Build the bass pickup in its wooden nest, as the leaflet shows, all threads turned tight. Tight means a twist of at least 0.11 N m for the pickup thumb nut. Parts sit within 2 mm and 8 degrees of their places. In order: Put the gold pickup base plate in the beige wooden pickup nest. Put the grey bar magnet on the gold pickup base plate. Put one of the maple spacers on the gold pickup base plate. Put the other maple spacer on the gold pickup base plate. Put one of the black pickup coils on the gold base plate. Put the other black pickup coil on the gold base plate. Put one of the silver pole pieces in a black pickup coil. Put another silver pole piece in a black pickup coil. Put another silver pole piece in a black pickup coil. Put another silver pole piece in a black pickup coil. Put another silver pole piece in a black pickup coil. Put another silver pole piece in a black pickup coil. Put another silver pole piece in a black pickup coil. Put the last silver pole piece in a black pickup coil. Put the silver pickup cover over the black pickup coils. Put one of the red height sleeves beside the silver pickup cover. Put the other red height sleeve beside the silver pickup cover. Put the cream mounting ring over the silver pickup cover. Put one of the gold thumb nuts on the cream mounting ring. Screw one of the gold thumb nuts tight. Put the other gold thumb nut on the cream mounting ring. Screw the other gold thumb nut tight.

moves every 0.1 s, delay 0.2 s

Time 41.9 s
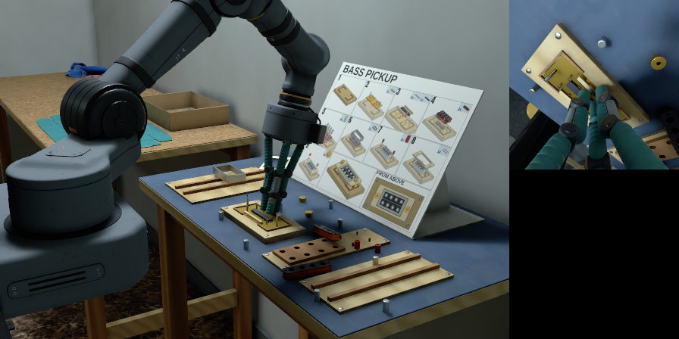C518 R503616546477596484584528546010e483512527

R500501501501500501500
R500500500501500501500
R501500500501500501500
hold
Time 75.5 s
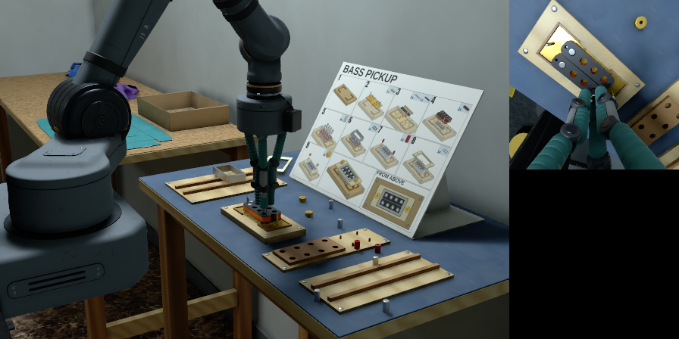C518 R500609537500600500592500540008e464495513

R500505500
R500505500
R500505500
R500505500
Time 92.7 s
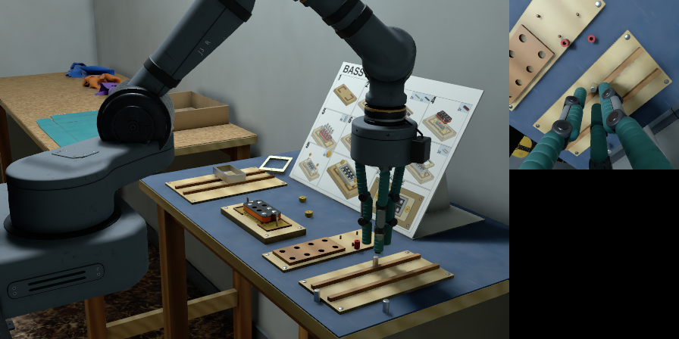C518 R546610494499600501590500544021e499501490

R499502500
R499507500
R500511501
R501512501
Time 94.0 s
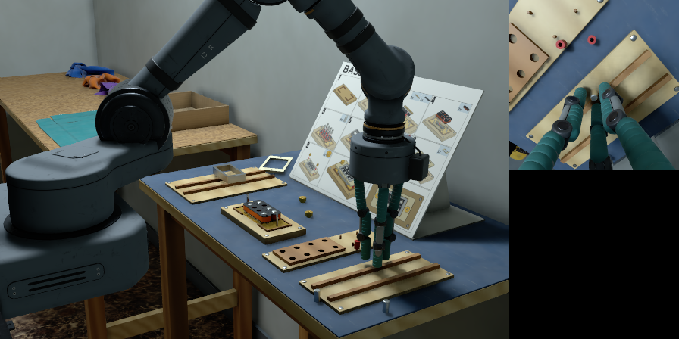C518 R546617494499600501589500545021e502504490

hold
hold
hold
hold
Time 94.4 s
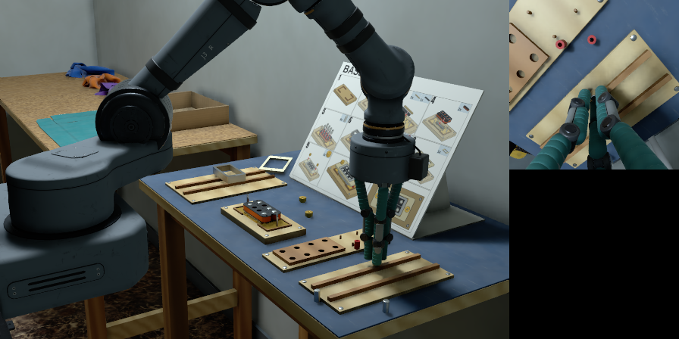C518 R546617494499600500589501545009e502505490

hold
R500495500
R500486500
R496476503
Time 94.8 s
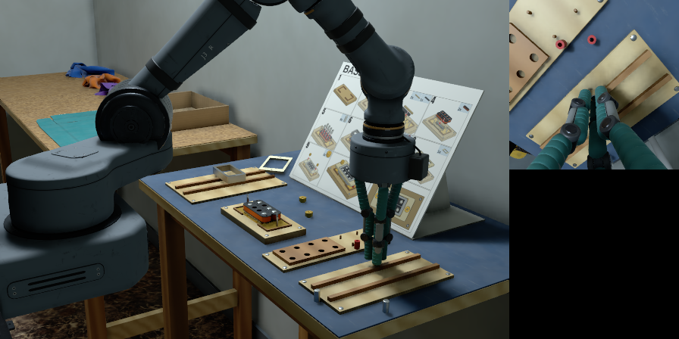C518 R546617494499600500589501545008e502505490

R490467509
R480471519500500500500
R470485530
R463497536
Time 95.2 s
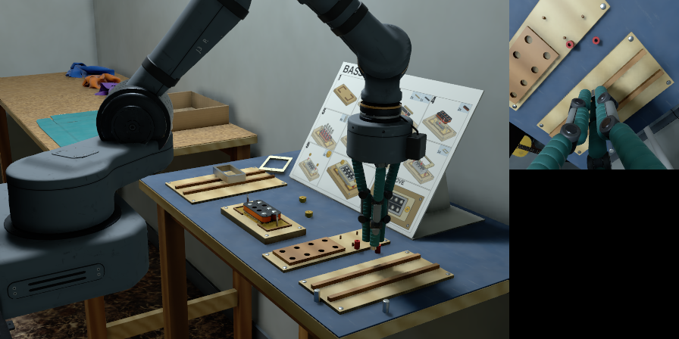C518 R544607495500600500589500545008e496499491

R461500538
R462500537
R462500537e470498520
R462500537
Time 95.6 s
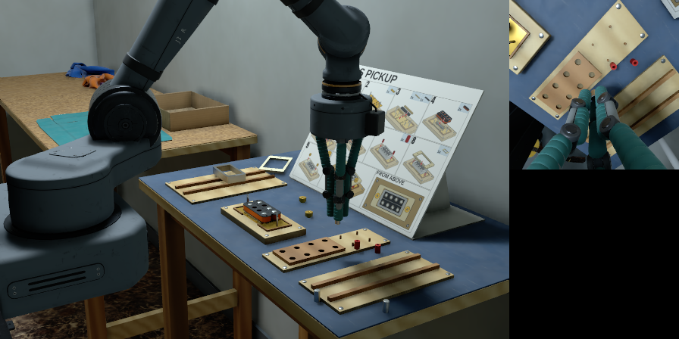C518 R529603510500600500589500545008e483495499

R461500538
R463500537
R464500535
R469503530
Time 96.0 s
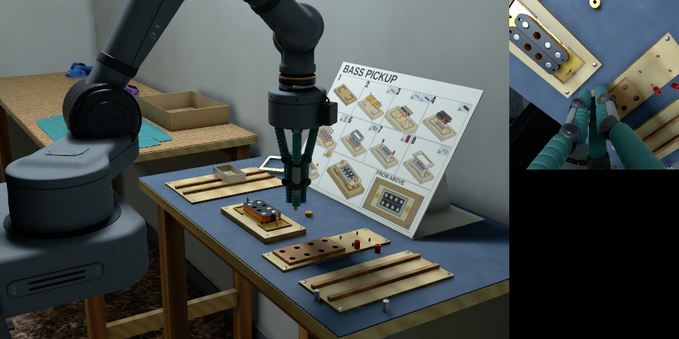C518 R512603526500600500589500545008e470494507

R477507522
R487511513
R495513505
R500510501
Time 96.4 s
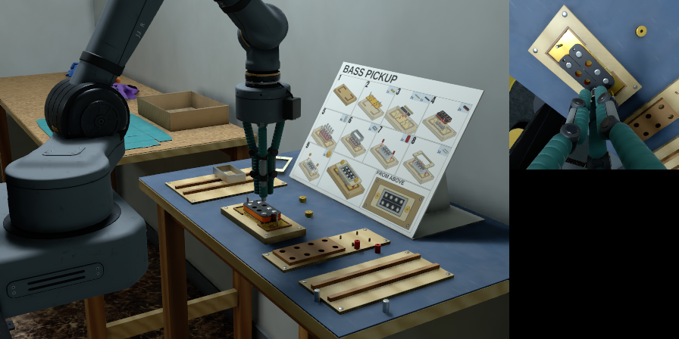C518 R499605540500600500589500545008e462494513

hold
hold
R500500499
hold
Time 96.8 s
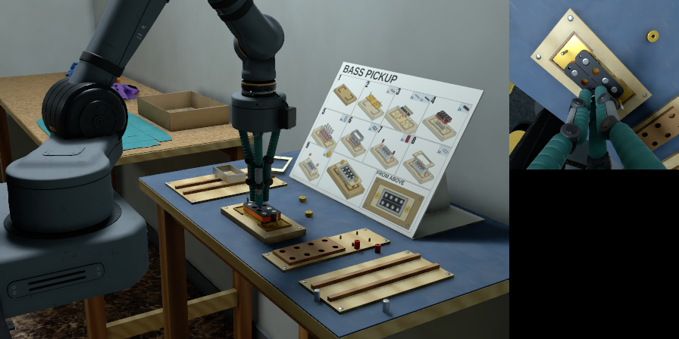C518 R498609541500600500589500545008e463495515

R500501500500501500500
R500502501
R500504501
R500505500
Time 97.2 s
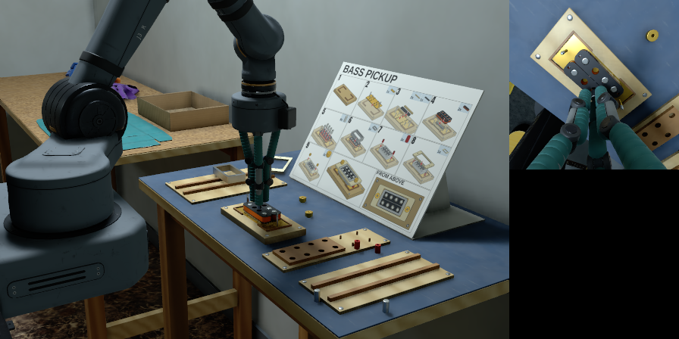C518 R498609541500600500590500544008e463495515

R500505500
R500505500
R500505500
R500505500
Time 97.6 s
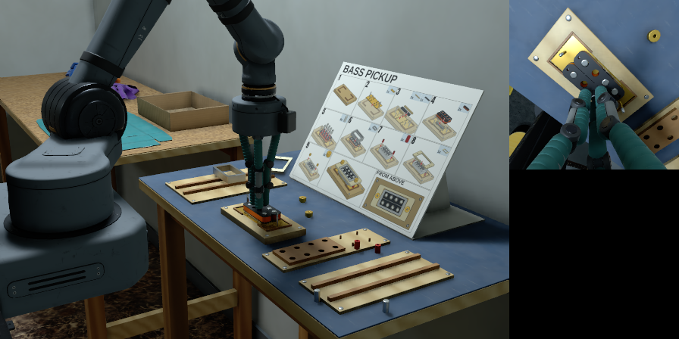C518 R498611541500600500590500544008e464496516

R500504500
hold
hold
R500501500500500500510
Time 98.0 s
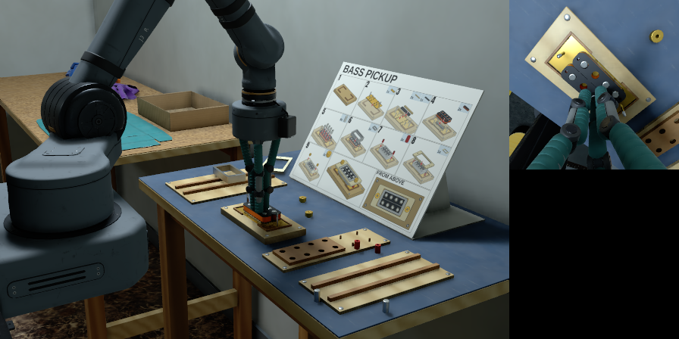C518 R498613541500600500590500544008e464497517

R500501500500500500508
hold
R500501500
R500500500
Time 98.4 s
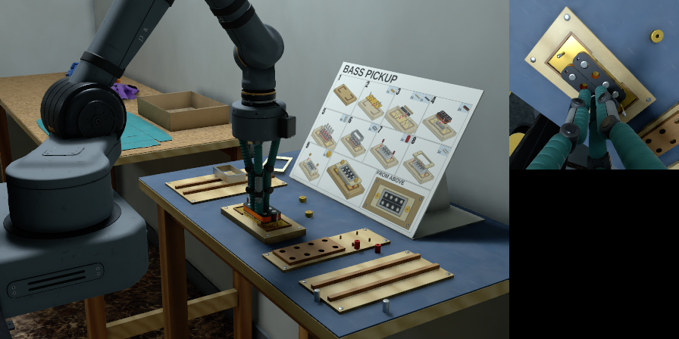C518 R498613541500600500590500544011e464497516

R501492499
R502484496500500500506
R507484481
R511490463
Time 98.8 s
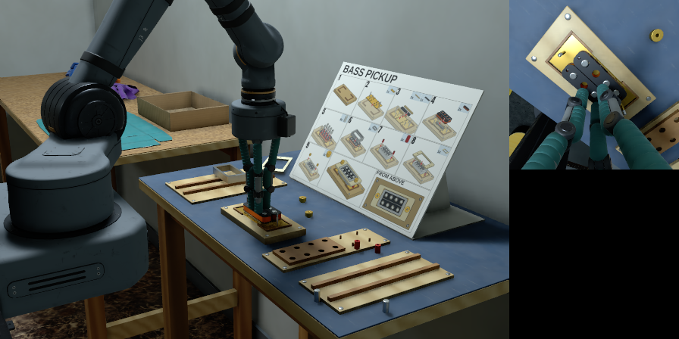C518 R498611541500600500590500544016e464496516

R514496453
R516499450
R515500448
R515500449
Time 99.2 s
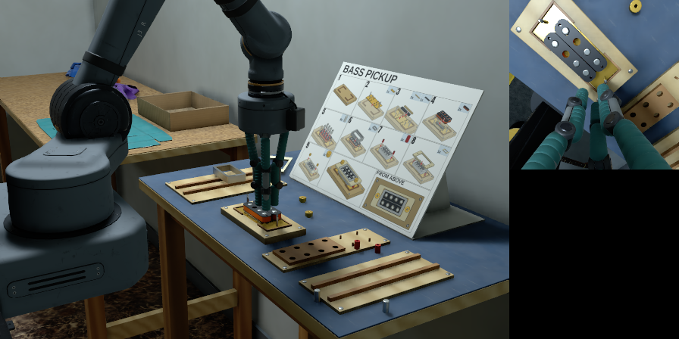C518 R502606527500600501590500544016e464492507

R515500449
R516500448
R516500448
R515500448
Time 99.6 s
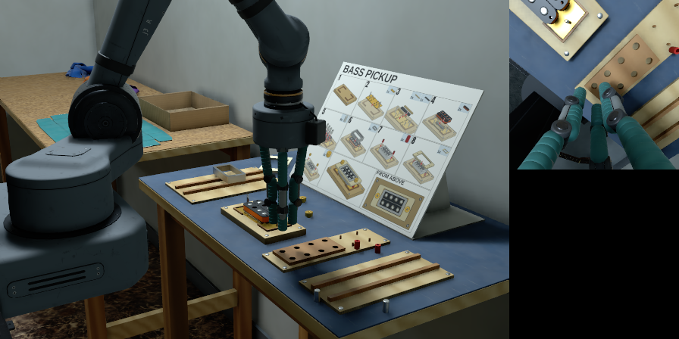C518 R508606507500600501590499544022e468490497

R515500450
R514501452
R512504459
R509508469
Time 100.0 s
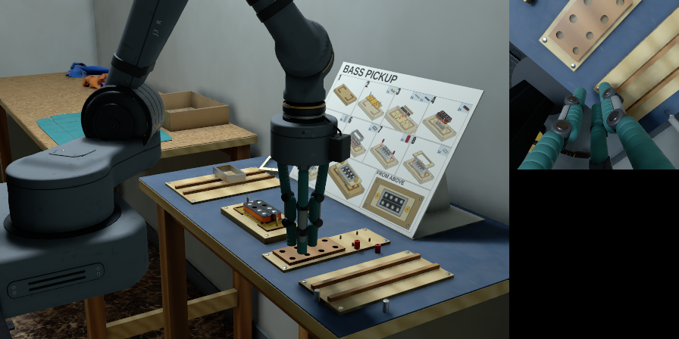C518 R515606482500600501590499544022e475490486

R505511484
R502512495500500500500
R500507501
R500502501
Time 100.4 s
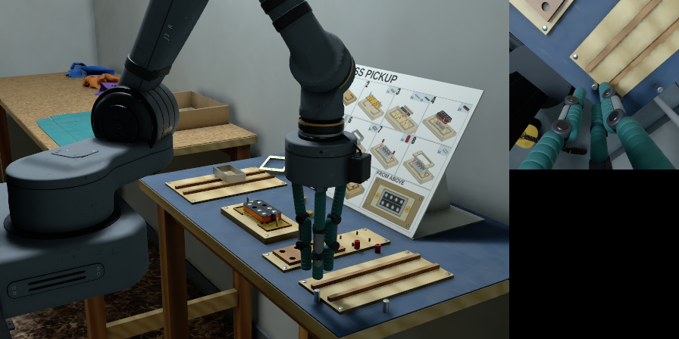C518 R519610468500600501590500544022e482491478

hold
hold
R500505500499499500500
R500510499e503506501
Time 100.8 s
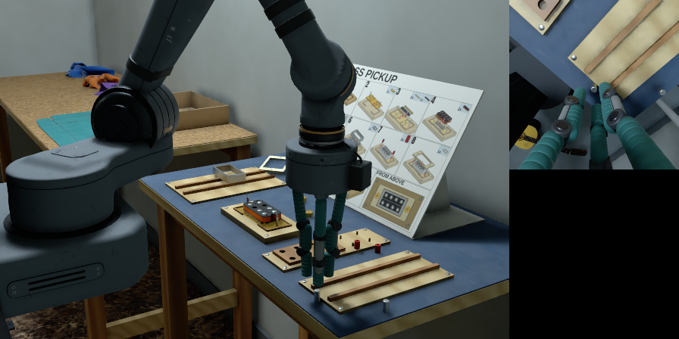C518 R519611468500600501590500544022e484492478

R499512500
R499511500
R500509500
R501508500
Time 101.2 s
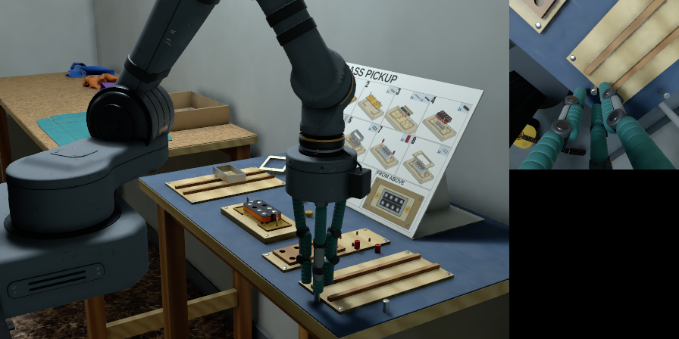C518 R519615468499600500589500545022e485494478

R500504500
hold
hold
R500500500500500500478
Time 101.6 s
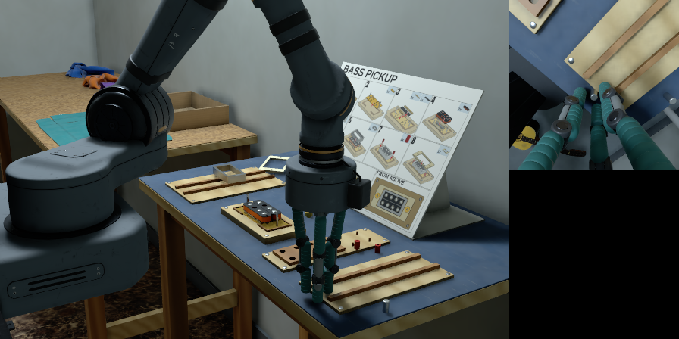C518 R519618468499600500589500545022e487496477

hold
hold
hold
hold
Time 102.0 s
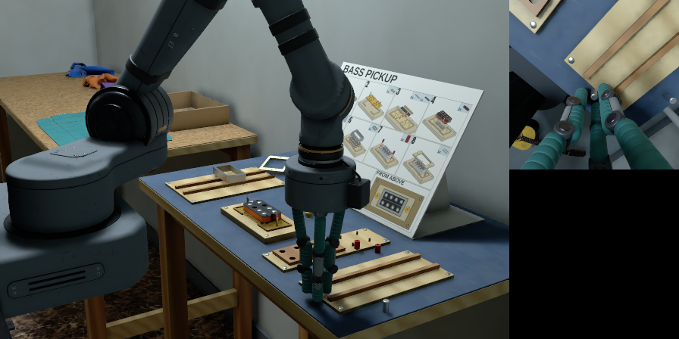C518 R519618468500600500589500545014e487496477

hold
hold
hold
R500499500
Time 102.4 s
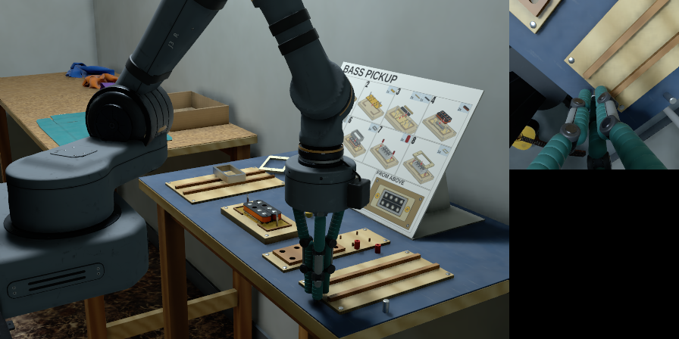C518 R519618468500600500589500545008e487496477

R500492500
R500483500
R498472503
R496465509
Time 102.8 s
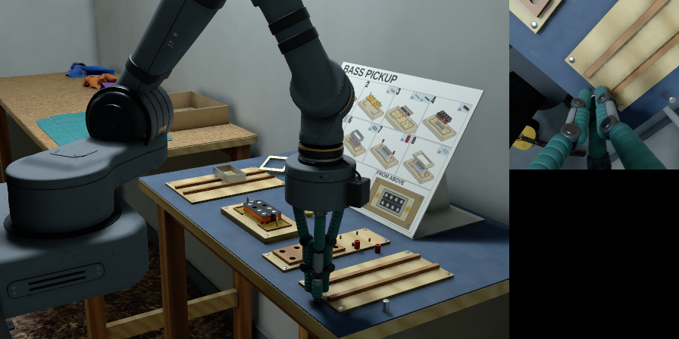C518 R519617468500600500589500545008e486495478

R492473524
R488486540
R486496548
R485499549
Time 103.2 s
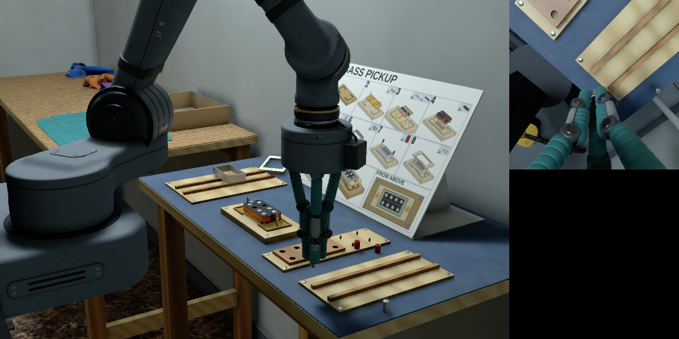C518 R517604473500600500589500545008e476490482

R485500548500500500500
R485500548
R485500548
R485500547
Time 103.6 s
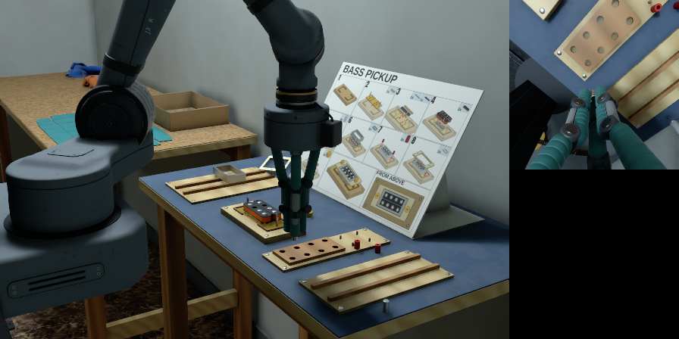C518 R511603494500600499589501545008e469489492

R485500548
R485500548
R485500548
R486500547
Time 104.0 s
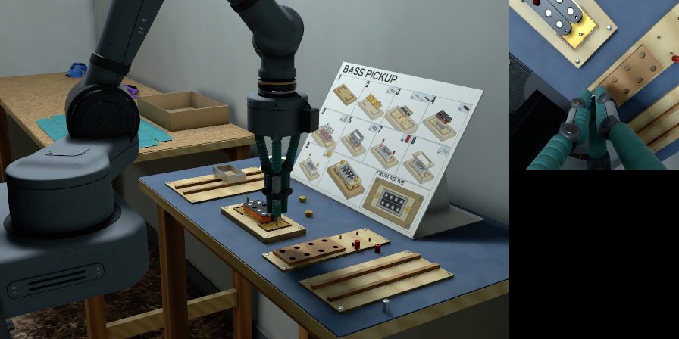C518 R505603515500600499589501545008e464490501

R486500544
R488501540
R491506530
R494511519
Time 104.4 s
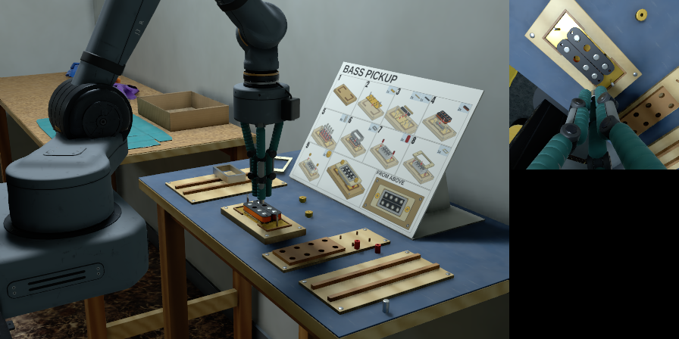C518 R498603536500600499589501545008e461492511

R497512509
R500510503
R501506500
R500502499
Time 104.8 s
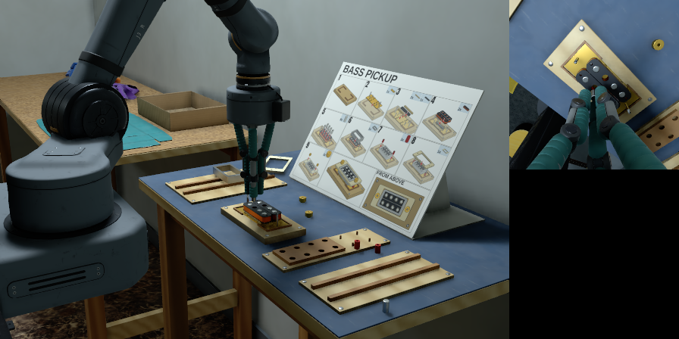C518 R495607545499600499589501545008e461495517

hold
hold
R500501500
R501502500
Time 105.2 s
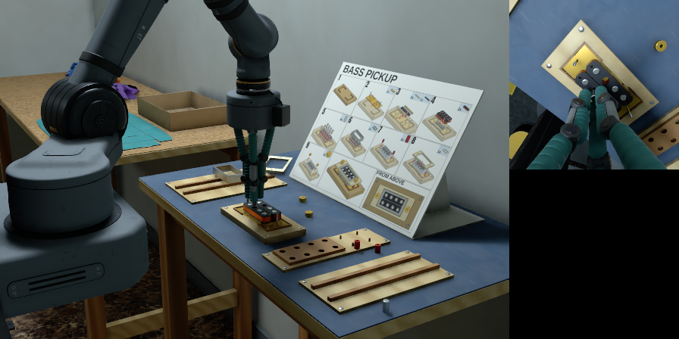C518 R495609545500600500589501545008e462496517

R501503500501501500500
R500504500
R500505499
R500505500
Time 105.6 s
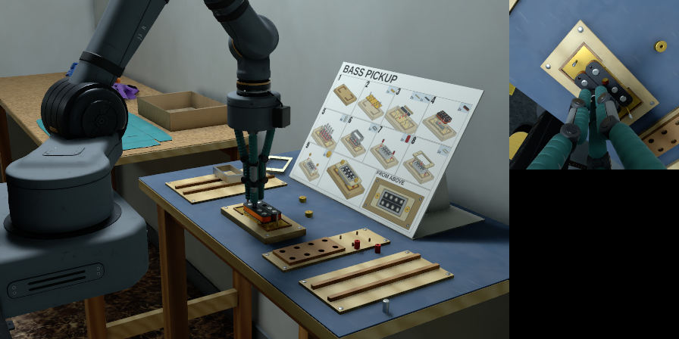C518 R496609545500600500590500544008e462496517

R500505500
R500505500
R500504500
hold
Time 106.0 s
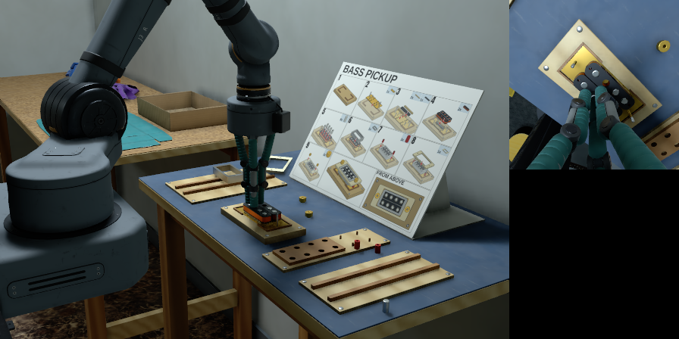C518 R495611545499600500590500544008e463497518

R500501500
hold
hold
R500500500500500500510
R500500500500500500508
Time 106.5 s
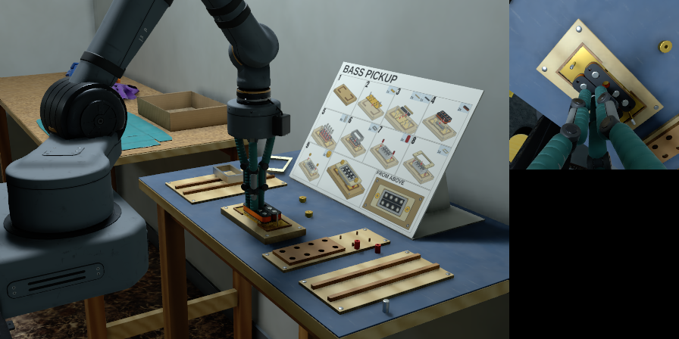C518 R496613545500600500590500544008e463497518

hold
hold
R500500500
R500492500
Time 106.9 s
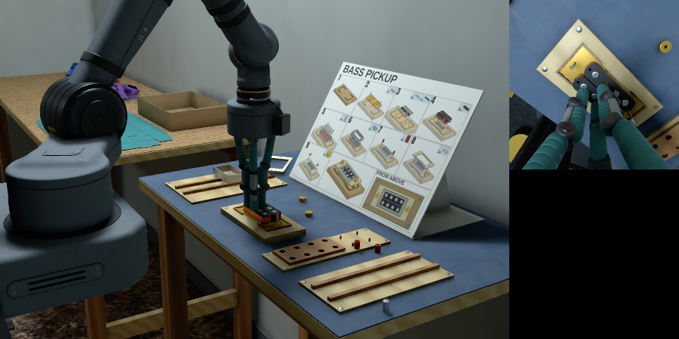C518 R496613545500600500590500544016e463497518

R502485496500500500505
R510484483
R519489468
R525495458
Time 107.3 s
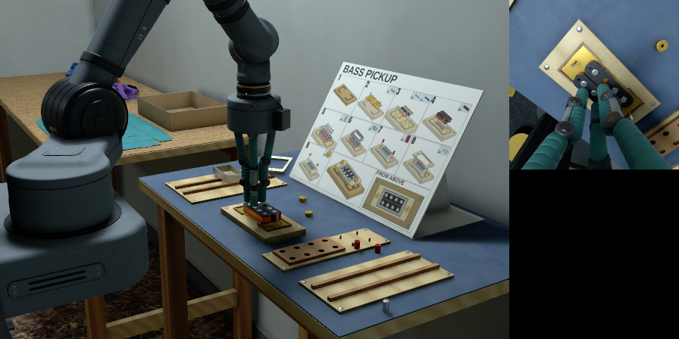C518 R496609544500600500590500544016e462496517

R527499455
R526500454
R526500454
R526500454
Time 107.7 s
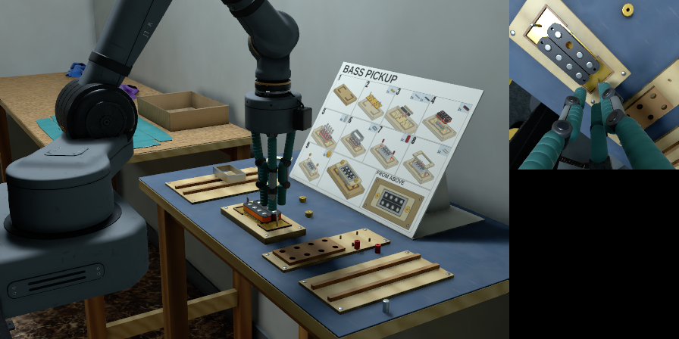C518 R506606528500600501590500544021e467493508

R526501454e518503480
R527500454
R526500454
R527500453
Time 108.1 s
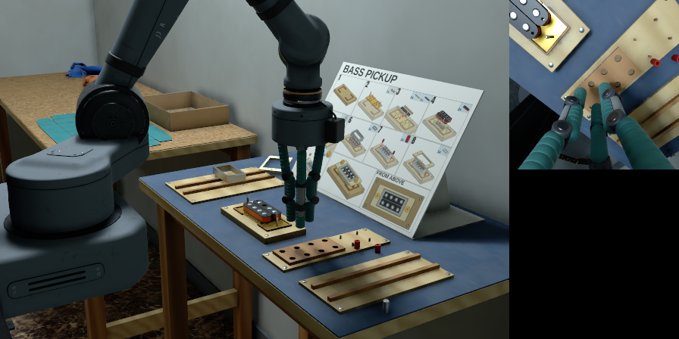C518 R517606508500600501590500544021e475493498

R527501454
R526500455
R526500454
R526500454
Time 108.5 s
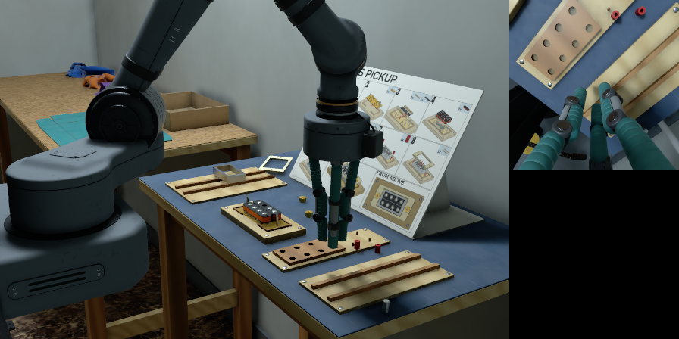C518 R529606487499600501590500544021e484494488

R525501456
R521504464
R515508474
R508511486
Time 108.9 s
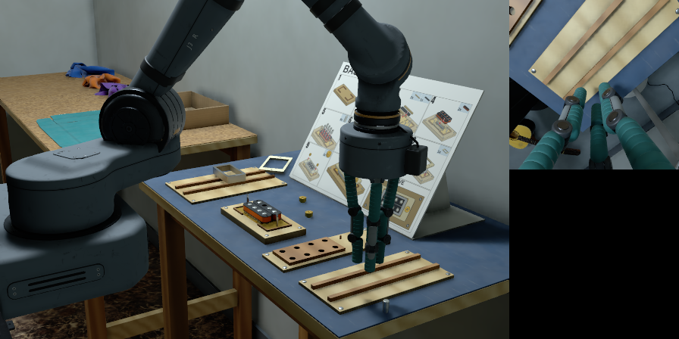C518 R540607467499600501590500544021e495497476

R503511496
R500508501
hold
hold
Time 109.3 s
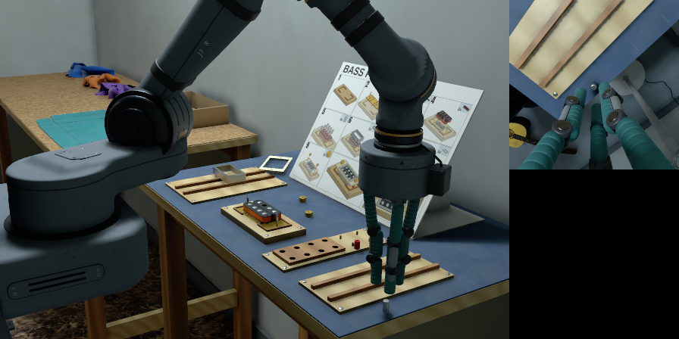C518 R544611460499600501590500544021e500500471

hold
R500505500500499500500
R500510500
R500512499
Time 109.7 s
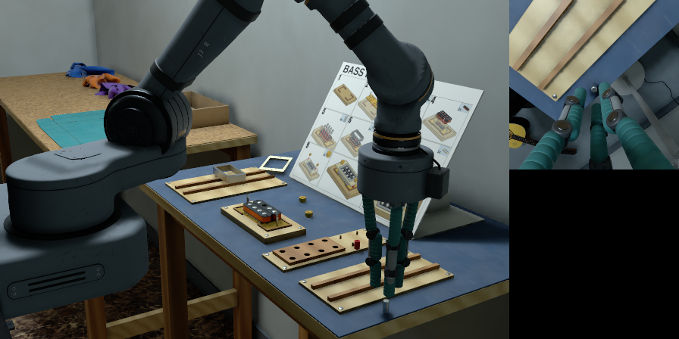C518 R544612460500600501590500544021e500500471

R500511499
R499509500
R500507500
R500504500
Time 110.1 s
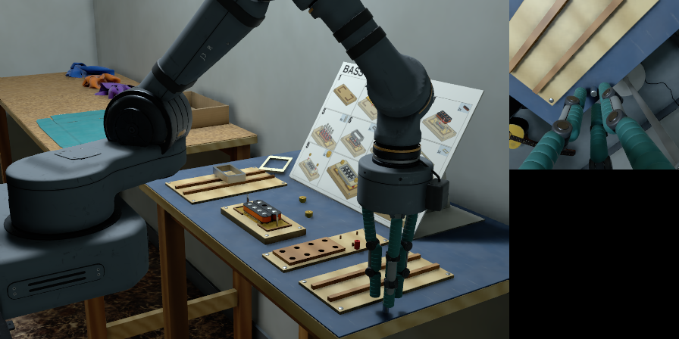C518 R544616460500600501589500545021e503502471

hold
hold
R500500500500500500479
hold
hold
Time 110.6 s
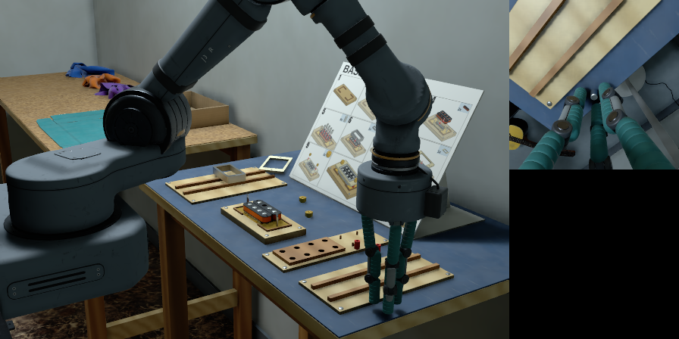C518 R544618460500600501589500545021e504503470

hold
hold
hold
hold
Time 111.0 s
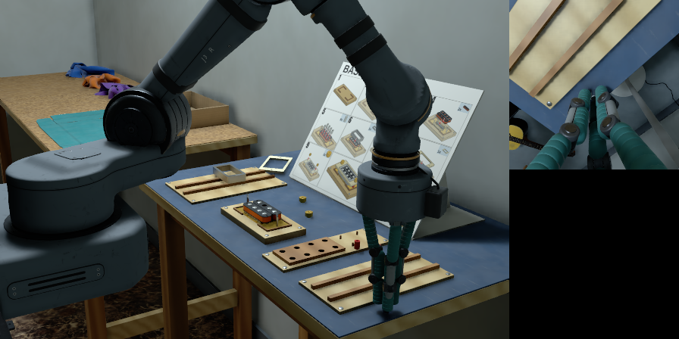C518 R544618460500600501589500545009e504503470

hold
R500498500
R500491500
R499482501
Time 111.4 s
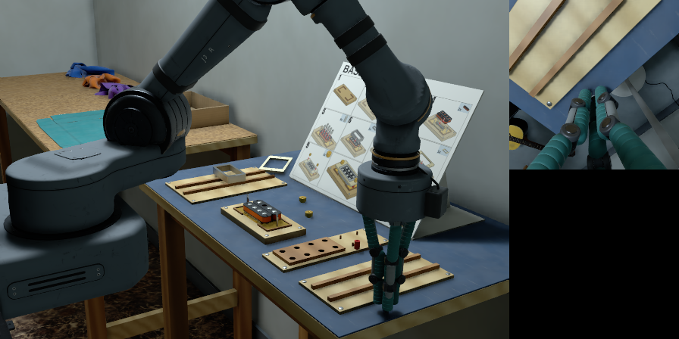C518 R544618460500600501589500545008e504503470

R497470505
R494464511
R487473526
R480489540
